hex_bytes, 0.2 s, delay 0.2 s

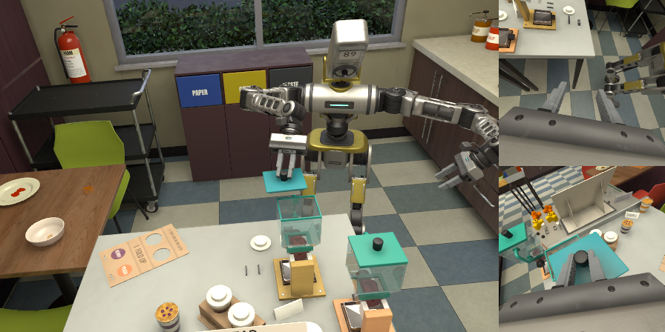R 61 661 937, -21 57 -79, -97 0 26, 23. L 597 807 1053, -69 71 15, 21 0 98, 56. Base. Camera 1043, -4 56 83, 100 6 0

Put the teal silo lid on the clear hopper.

82B7368DB7DA813803DF38008008008008008007DF800800800
